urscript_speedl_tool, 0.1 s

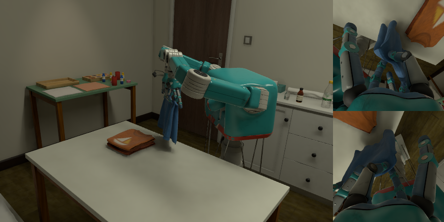R 26 398 1395, -1 100 0, 89 1 45, 0, tips 0 -7 123, 76 0 122, 0 6 126, -76 0 122. L 44 396 1269, 0 100 0, -89 0 -46, 2, tips 0 8 122, 79 0 121, 0 -7 124, -85 0 118. Base. Camera 655, 1 33 94, 100 -3 0

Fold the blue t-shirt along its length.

speedl(in_tool([0.000, 0.000, 0.000, 0.00, 0.00, 0.00]), a=5) # right
rq_move(255) # right
set_thumb([0.000, 0.000, 0.000]) # right
set_index([0.000, 0.000, 0.000]) # right
set_middle([0.000, 0.000, 0.000]) # right
set_ring([0.000, 0.000, 0.000]) # right
speedl(in_tool([0.000, 0.000, 0.000, 0.00, 0.00, 0.00]), a=5) # left
rq_move(255) # left
set_thumb([0.000, 0.000, 0.000]) # left
set_index([0.000, 0.000, 0.000]) # left
set_middle([0.000, 0.000, 0.000]) # left
set_ring([0.000, 0.000, 0.000]) # left
set_base([0.030, 0.034, -0.75])
